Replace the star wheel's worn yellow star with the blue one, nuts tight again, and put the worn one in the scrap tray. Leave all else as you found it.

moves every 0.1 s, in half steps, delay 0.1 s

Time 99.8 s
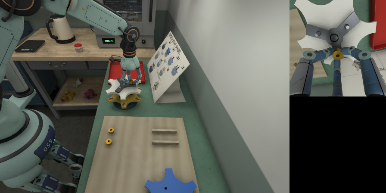C544 R484622402500600500557500582021t500482645i517509645m483508646e417520362

R502498504500390500500
R500498504500388500500
R500498502500388500500
R500498502500386500500
R500498502500388502500
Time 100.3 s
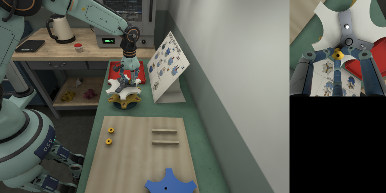C544 R484622402500600500458500591021t500482646i517508645m484508646e417520362

R500498502500388502500i483493491m518493491
R500498502500390500500t500510496i487495494m514495494
R500498502500392500500t500503499i495498498m505498498
R500498502500404500500t500499500i501500500m499500500
R500498502500442500500t500496500i502501500m497501500
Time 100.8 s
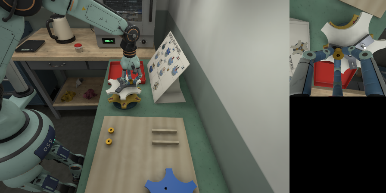C544 R484622402500600500401500512022t500481646i518510646m483509646e417520362

R500498500500478500500t500495500i504501500m496502500
Rt500492500i505503500m494504500
Rt500494500m495504500
hold
R500500500500508500500
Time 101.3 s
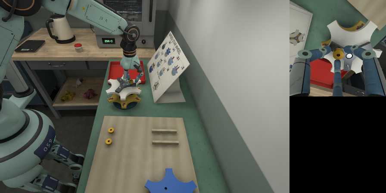C544 R484621402501600500400501494038t500473646i524513646m477513646e417520362

R500502500500550500500t500500501
R500502500500594500500
R500500500500616500500i500501500
R500500500500620500500
R500500500500620498500
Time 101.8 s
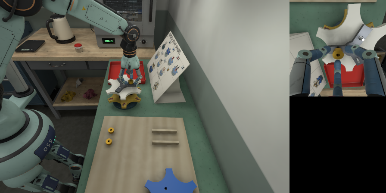C544 R484622402500600500420500560039t500472647i524514646m476513646e417520362

R500502500500620498500
R500502500500620500500
R500500500500620500500
R500500500500618500500
R500500500500618498500
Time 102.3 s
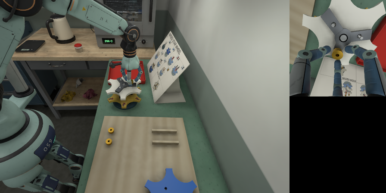C544 R484622402500600500518500598039t500472647i524514646m476513646e417520362

R500502500500620498500
R500500500500620500500
R500500500500620500500
R500500500500618498500
R500502500500620498500
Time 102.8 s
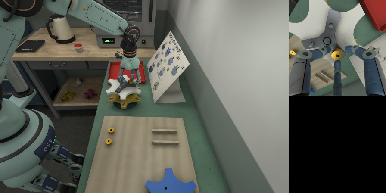C544 R484622402500600500597500526039t500472647i524514646m476513646e417520362

R500502500500620500500
R500502500500622500500
R500500500500620498500
R500500500500620498500
R500500500500620498500
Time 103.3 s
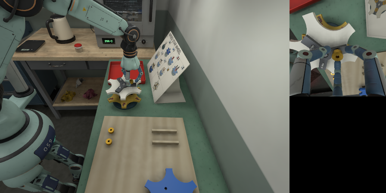C544 R484622402500600500566500424039t500472647i524514646m476513646e417520362

R500500500500620498500
R500500500500618498500
R500502500500620500500
R500502500500612500500t500506500i495497501m504498501
R500500500500570500500t500512500i490494501m509495501
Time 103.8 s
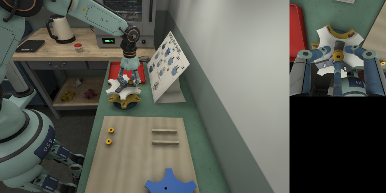C544 R484623402500600500461500408039t500472647i524514646m476513646e417520362

R500500500500524500500t500508500i490494500m510495500
R500500500t500505498i493496497m507497497
Rt500509495i487493492m512494493
Rt500511494i485492491m513492492
R500498500500492500500
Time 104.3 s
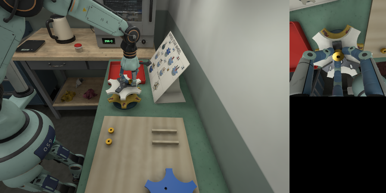C544 R484623402500600500443500418022t500482646i518510646m483510646e417520362

R500498500500452500500t500510496i486492493
R500498500500408500500m513493494
R500496500500388500500i486491493m515494493
R500496500500382500500t500512494i485489491m517493491
R500496500500382500500t500513494i483488490m519492490
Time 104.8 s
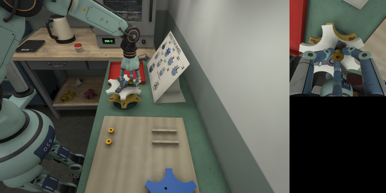C544 R484623402500600500507500400022t500482646i516510646m482508646e417520362

R500496500500386502500t500514493i483488489m521492489
R500496500500384502500
R500496500502382500500
R502496500502382500500
R502496500500382500500
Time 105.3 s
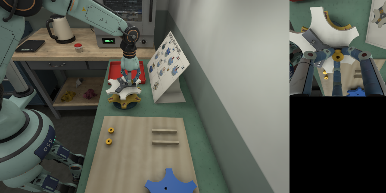C544 R483623402500600500591500459021t500482646i516510646m482508646e417520362

R502496500500384500500
R502496500500384500500
R502496500500384500500
R502494502500382500500
R504494502500384502500t500515493i483489490m521494490
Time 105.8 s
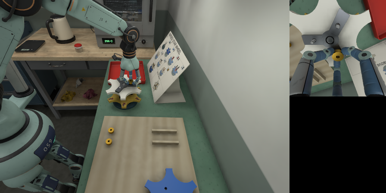C544 R483623402500600500578500562021t500482646i517509646m482508646e417520362

R504494502500386500500
R502494502500386500500
R502494502500384500500
R502494504500382500500
R500494502500384500500i481490489m518493490
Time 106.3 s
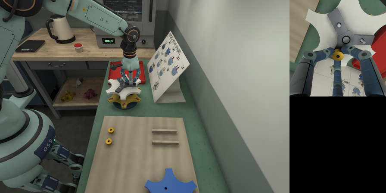C544 R484622402500600500482500598021t500482646i518508646m484509646e417520362

R500494502500382500500
R500498502500390502500
R500500502500432502500i479491489m517491490
R500500500500474500500
Rt500512494i482493491m514492492
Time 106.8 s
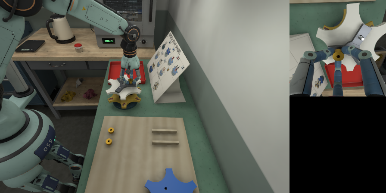C544 R484622402500600500414500551021t500482646i518509647m485509646e417520362

Rt500510495i485494493m511494494
R498496500
R496478498
R493460489i485492492m514494493
R479462455i486492493m513494493
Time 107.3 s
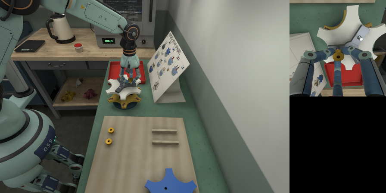C544 R483619402500600500414500551021t500483646i517510647m483509646e416519362

R463476419t500509496
R453490400t500511495i485491492m516493492
R450498394t500512494i482490490m517492491
R448510394500500502500t500514493i480489488m519491489
R451522398
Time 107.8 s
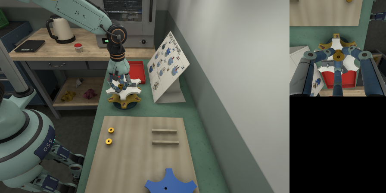C544 R472615379501600501414500551021t500483645i517510646m483510646e404508350

R459544413i481489489
R467566434i481490489
R480582460
R490590479
R497594492
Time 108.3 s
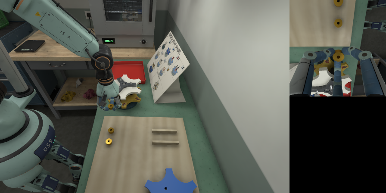C544 R464631361500600501414500551021t500483645i517509646m483509646e402506343

R498590498
R500574500
R500558500t500510495i485492492m515493493
R500538500t500503499i495497498m505498498
R498522500t500499500i501500500m499500500
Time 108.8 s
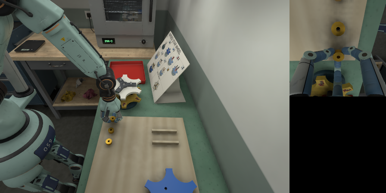C544 R463651360500600500414500551021t500483645i517510646m483509646e417515346

R500510500t500497500i503501500m497501500
Rt500495500i504502500m496502500
Rt500490500i507505500m493505500
Ri508505500m491506500
Rt500494501i508505501m492506501
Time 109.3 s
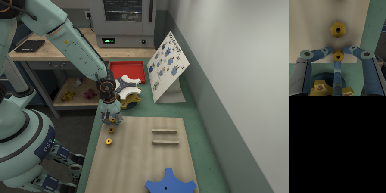C544 R463653360500600500414500551034t500475646i522512646m478512646e418517347

R500498500500502500500t500497501i506504501m494504501
R500482500500518500500i503502501
R500458500500538500500t500504498i493496498m506496498
R498428500500562500500t500511496i485491494m515491495
R500408502500582500500t500500501i498499500m503498500
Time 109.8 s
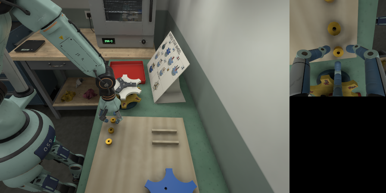C544 R463647360500600500426500567040t500473646i525514646m474515646e415514346

R501398506500596500500t500502500i497498500m503498500
R504396515500604500500t500494502i506504503m494503503
R508408533500608500500
R514426554500608502500t500492501i508505501m493504501
R523448581500606502500t500482500i516509500m484509500
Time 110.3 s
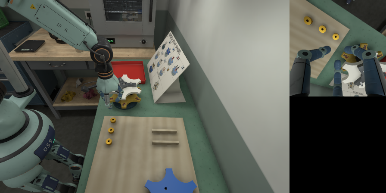C544 R465621365501600500510500599039t500472646i524514646m476514646e399505343

R527472598500600500500t500472500i525514500m476514500
R530490608500594500500t500466500i531518500m469518500
R528498610502586500500t500463500i533519500m467519500
R523500597502574500500t500476500i524514499m476514499
R519502579502566498500
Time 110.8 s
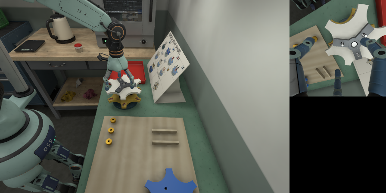C544 R472615392500600500583500556130t500426648i563536648m437536648e405509353

R514504552502570498500t500495499
R507504529502572498500
R503502512500550500500t500498500
R502500502500518500500
Rt500501500
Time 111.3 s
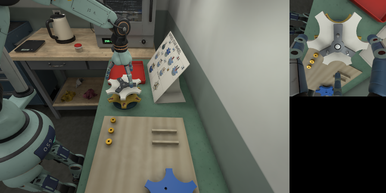C544 R474616402500600500600500506142t500417647i570541646m430540647e409513360

hold
R500504500
R500516500
R500532500
R500544500
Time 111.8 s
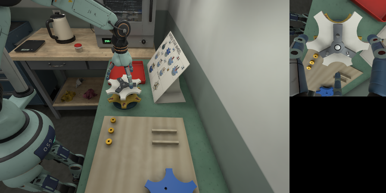C544 R474618402500600500600500506142t500418646i571541646m430540647e409514360

R498548500
R498540500
R500530500
R500526500
R500522500
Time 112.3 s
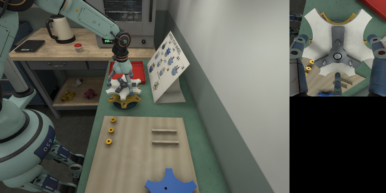C544 R474628402500600500600500506142t500418646i571541646m430540647e413517362

R500514500
hold
hold
Rt500505500i494497500m505497500
Rt500512500i489494500m511494500
Rt500512500i490494500m510494500
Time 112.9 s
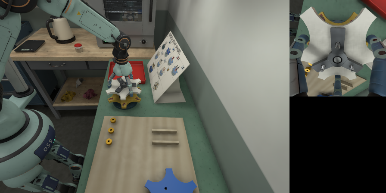C544 R474631402500600500600500506139t500421647i567539647m433539647e414518363

Rt500504501i496497502m505497502
Rt500518504i474485504m526485504
Rt500537503i451472498m549472498
Rt500547500i440466491m560466491
R500498500t500546499i441466490
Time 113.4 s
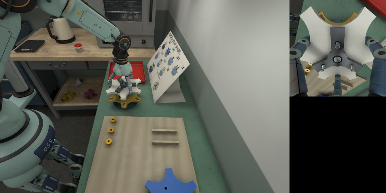C544 R474631402500600500600500506127t500428648i561536648m438536648e414518363

R500494500
R500482500
R500468500
R500454500
R500444500
R500444500
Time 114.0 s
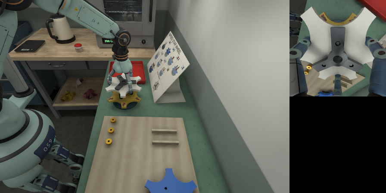C544 R474625402500600500600500506127t500428648i562536648m438536648e412516361

R500454500
R500474500
R500490500
hold
hold
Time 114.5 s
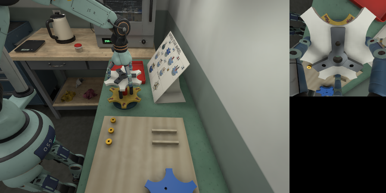C544 R474616402500600500600500506127t500428648i562536648m438536648e409513359

R512498485
R526498469
R544498449
R558498432
R567498421
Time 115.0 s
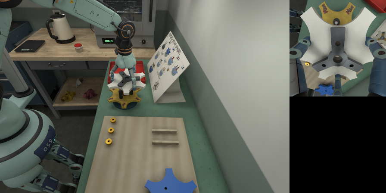C544 R481616394500600500600500506127t500428648i562536648m438536648e411514357

R567498419
R569498419
R570498417
R570498417
R569498419
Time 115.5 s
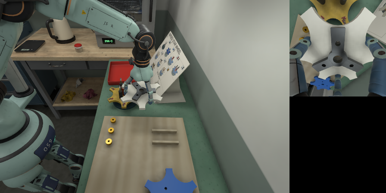C544 R500616371500600500600500506127t500428648i562536648m438536648e421519350

R569502419
R570508417
R567522421m559465490
R562538428
R553558442
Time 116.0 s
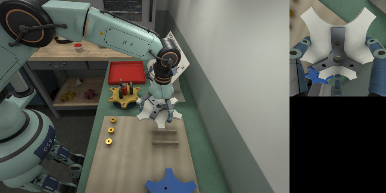C544 R519619349500600500600500506127t500428648i562536648m438536648e434531341

R539576454
R526588469
R516590484
R507576493
R500562498t500533501i454474497m546473497
